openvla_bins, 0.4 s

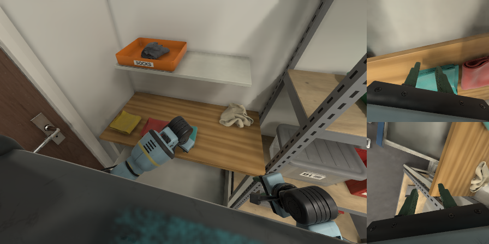R 277 234 531, -1 24 97, -30 -93 23, 48. L -11 121 711, 0 47 89, -78 -56 29, 36. Base. Head 15 47. Camera 1443, 0 -68 -73

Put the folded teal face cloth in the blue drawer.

128 128 128 128 128 128 111 151 96 149 125 96 98 83 128 128 128 128 128
